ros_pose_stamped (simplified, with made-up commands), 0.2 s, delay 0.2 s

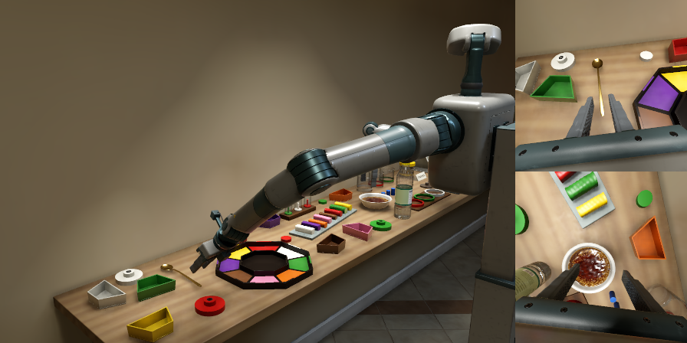R 647 -415 123, 0 0 -100, 86 -51 0, 94. L 624 671 70, 70 2 -71, 3 -100 0, 34. Base. Camera -497 1540 764, 67 -69 -26, -72 -70 -1
right_pose: {position: {x: 0.6467, y: -0.4148, z: 0.1230}, orientation: {x: 0.869, y: 0.494, z: -0.001, w: 0.000}}
right_gripper: {position: 0.0945}
left_pose: {position: {x: 0.6243, y: 0.6712, z: 0.0696}, orientation: {x: -0.925, y: -0.015, z: -0.380, w: 0.004}}
left_gripper: {position: 0.0336}
base: {forward: 0.0000, left: 0.0000, turn_left: 0.000}

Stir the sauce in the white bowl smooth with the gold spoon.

right_pose: {position: {x: 0.6479, y: -0.4148, z: 0.1222}, orientation: {x: 0.869, y: 0.494, z: -0.001, w: 0.000}}
left_pose: {position: {x: 0.6674, y: 0.6735, z: 0.0281}, orientation: {x: -0.924, y: -0.012, z: -0.382, w: 0.005}}
